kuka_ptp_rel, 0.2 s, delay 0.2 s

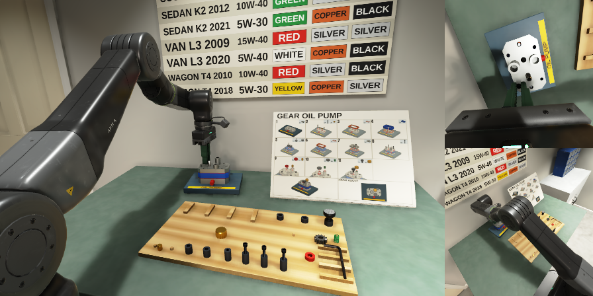R joints -4 69 35 0 77 102, 785 -9 95, 0 0 -100, -99 13 0, 8. Torso joints 529. Base. Camera -94 -308 410, 93 25 -28, 24 -97 -5

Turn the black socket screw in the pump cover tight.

PTP_REL {A1 0.00, A2 0.20, A3 -0.41, A4 0.03, A5 0.34, A6 2.17}
GRIP(0.0)
